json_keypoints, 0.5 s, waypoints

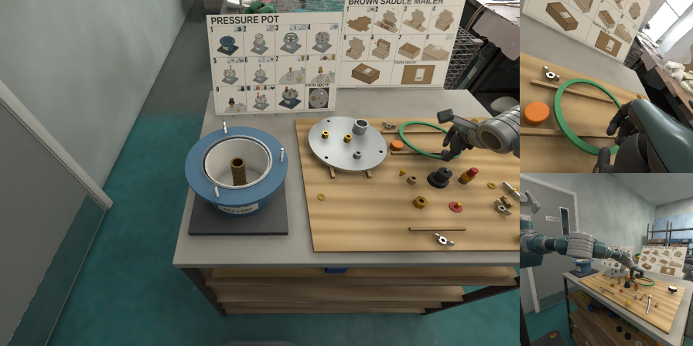R 589 -513 51, 10 -1 -100, 88 -47 9, 9, tips 17 30 105, 18 64 106, 7 43 74, -10 40 66, -21 39 59. Base. Head 0 52. Camera 128 -6 541, 62 0 -79, 0 -100 0
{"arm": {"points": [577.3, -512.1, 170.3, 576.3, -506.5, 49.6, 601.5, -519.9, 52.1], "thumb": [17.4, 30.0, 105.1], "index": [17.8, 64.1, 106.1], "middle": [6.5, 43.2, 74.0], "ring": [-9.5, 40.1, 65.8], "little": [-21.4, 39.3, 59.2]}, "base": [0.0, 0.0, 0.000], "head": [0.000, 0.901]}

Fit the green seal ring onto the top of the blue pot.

{"arm": {"points": [587.8, -483.1, 158.8, 580.8, -478.0, 38.2, 606.2, -492.8, 39.7], "thumb": [17.8, 29.5, 106.2], "index": [17.4, 65.0, 107.9], "middle": [6.3, 43.2, 74.2], "ring": [-9.7, 40.0, 66.2], "little": [-20.9, 39.3, 59.6]}}
